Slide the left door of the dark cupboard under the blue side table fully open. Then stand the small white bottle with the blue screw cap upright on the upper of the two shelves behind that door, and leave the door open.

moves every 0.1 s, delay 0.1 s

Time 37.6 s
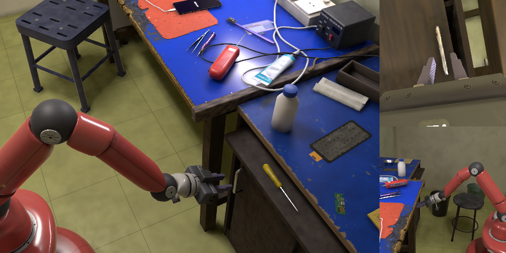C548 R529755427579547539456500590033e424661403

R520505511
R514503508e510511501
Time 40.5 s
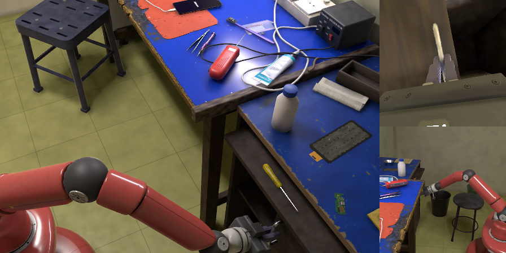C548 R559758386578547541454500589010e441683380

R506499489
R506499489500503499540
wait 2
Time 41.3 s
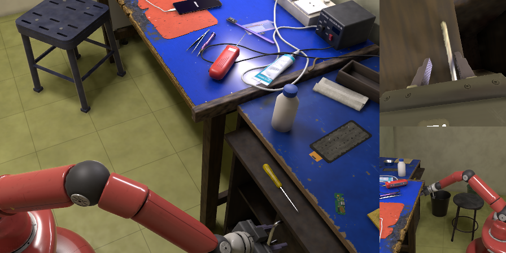C548 R561758383579547539456500590050e442684378

R494496501
R489491499500500500503
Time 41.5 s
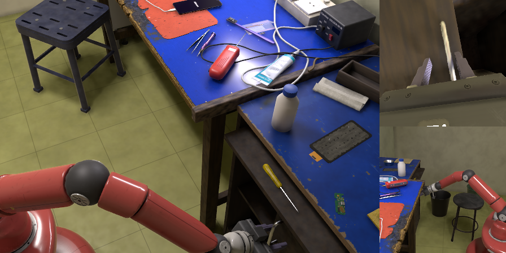C548 R561758383579547539456500590050e442684379

R481483493
R472476491500500500506
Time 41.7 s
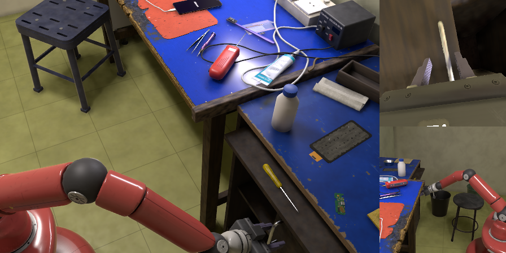C548 R559756383579547539456500590050e440682379

R467468493
R466463498500500500506
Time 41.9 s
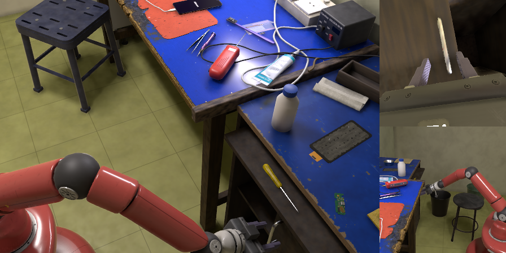C548 R553751381579547539456500590056e436676378

R471458506
R478454512500501499506
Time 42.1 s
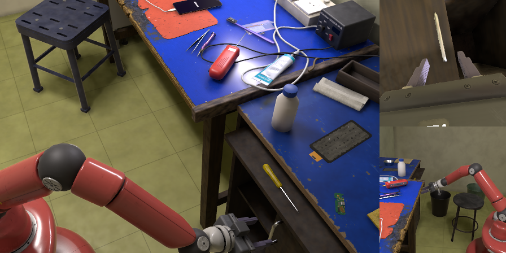C548 R544742381580546539456500590062e426664380

R484452519
R486451521500501499506
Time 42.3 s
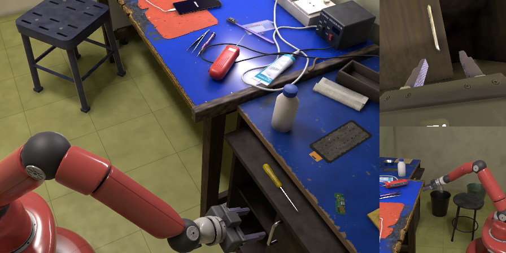C548 R541734383580546539457500590068e423661381

R487451521501501499500
R488451521501501499506
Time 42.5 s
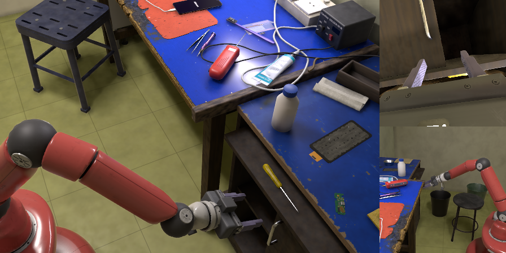C548 R538724387581545538457500590074e417656385

R488452521
R489452522500500498507
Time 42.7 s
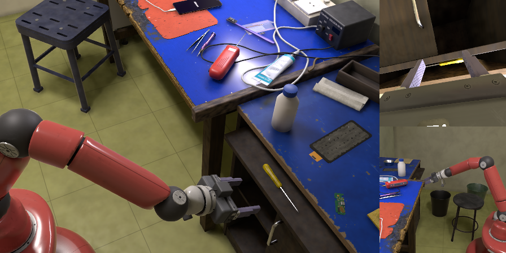C548 R536714392581544538458500591080e411651388

R491452524501501498500
R494453526501501498506
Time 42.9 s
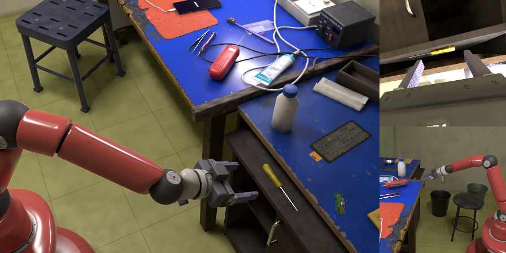C548 R533704396582544538458500591087e405648390

R500454528
R506457531500501499500
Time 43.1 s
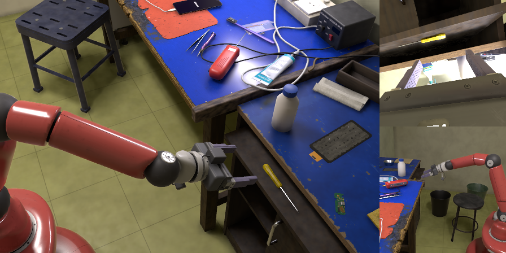C548 R532691403583542537459500591093e399645394

R513461534500502499500
R517465535500503499500
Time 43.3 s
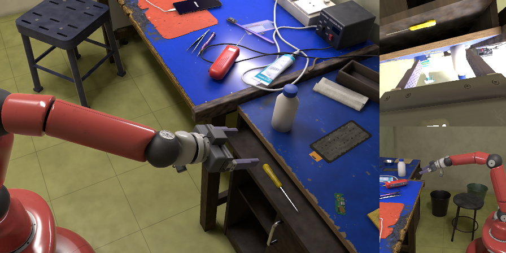C548 R534683410583542537460500592093e400645397

R521472534
R521478530501502500500
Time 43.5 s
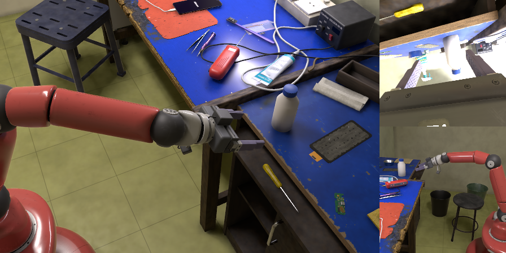C548 R537677415584541535461500592093e401646399

R517487521
R510491514500501500500
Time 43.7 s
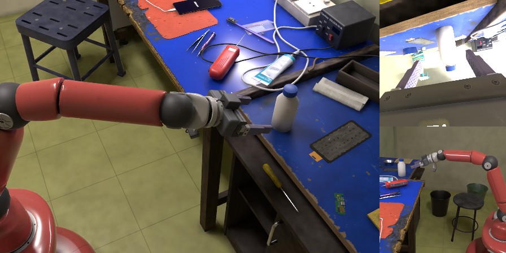C548 R543672423584542534463500593093e407649404

R504495506
hold
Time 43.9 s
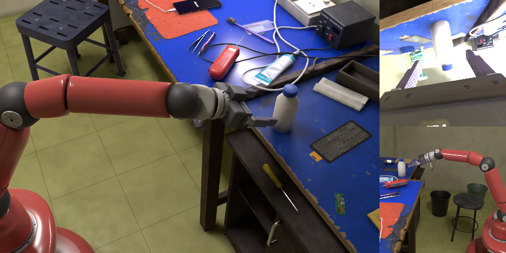C548 R545671425584542533463500593093e408650405

hold
hold
